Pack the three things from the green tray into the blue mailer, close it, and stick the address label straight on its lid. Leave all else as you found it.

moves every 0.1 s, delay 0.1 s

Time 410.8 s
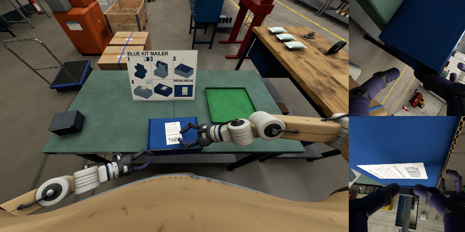C557 R506623297421558520488517402017t500483646i500516646e617571275 L469640280575551543520422559019t500518646i500483647e373587219 E498556

R533504456525485506500
R536513460526488502500
R533524469527491497500
R525535483528495491500e507505476
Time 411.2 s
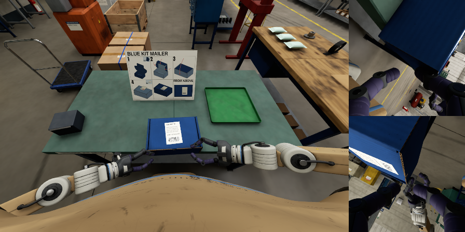C557 R520628282415548524505551414017t500483646i500516646e629569255 L469640281575551543520422559020t500519647i500483647e373587220 E498556

R514535494524498487500 Lt500500499
R503525500518500486500
R497514503511501489500
R497506505
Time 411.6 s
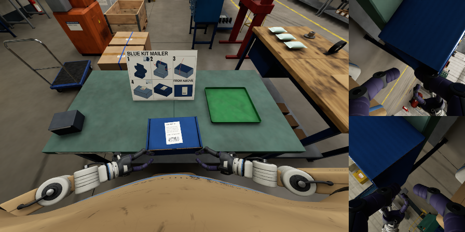C557 R524639282424554536517571432017t500483646i500516646e627576252 L469640281575551543520422559019t500519646i500483647e373587220 E498556

R499501509 L499499503
R499499512500501500500 L499499510500501500500
R499498516500502500500 L499499519t500500501
R499498522500502500500 L499499525500502500500
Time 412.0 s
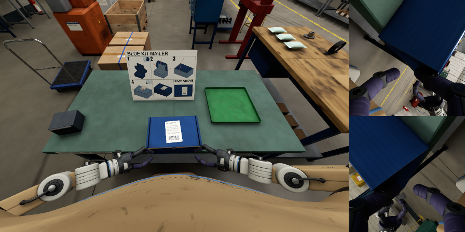C557 R523640287425554538517571432016t500484646i500516646e626576255 L469640285575551542521422558019t500518646i500482647e373588223 E498556

R499499525500502500500 L498499528
R499499526500502500500t500498500 L498499529500502500500
R499498524500502500500 L499498528500502500500t500501500
R499498522500502500500 L499498526
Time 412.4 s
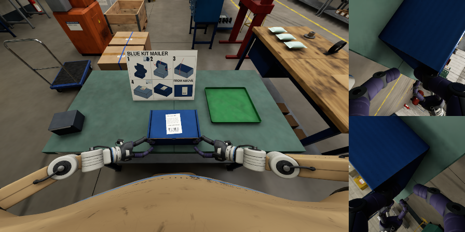C557 R523640298426554540515571431016t500484646i500516646e624576259 L468640298576551540522422558019t500518646i500482647e375589233 E498556

R499499518 L499498521500501500500
R499499512500501500500t500498501 L499499514t500502500
R500499507 L499499508500501500500
R500498503
